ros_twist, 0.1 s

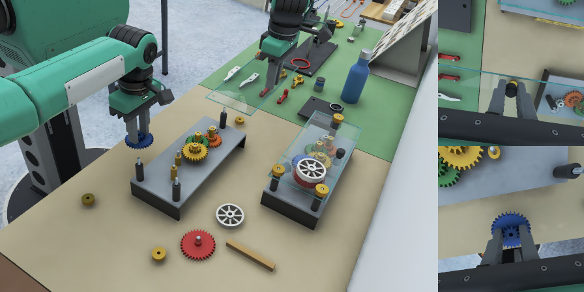R 396 -103 79, 0 0 -100, 0 -100 0, 25. L 578 184 150, 0 0 -100, 0 -100 0, 17. Base. Camera 843 -570 605, -35 67 -65, 85 52 9

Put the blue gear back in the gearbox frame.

right_twist: {linear: {x: 0.155, y: 0.000, z: 0.126}, angular: {x: 0.00, y: 0.00, z: 0.00}}
right_gripper: {position: 0.000}
left_twist: {linear: {x: 0.000, y: 0.000, z: 0.000}, angular: {x: 0.00, y: 0.00, z: 0.00}}
left_gripper: {position: 0.000}
cmd_vel: {linear: {x: 0.000, y: 0.000}, angular: {z: 0.00}}
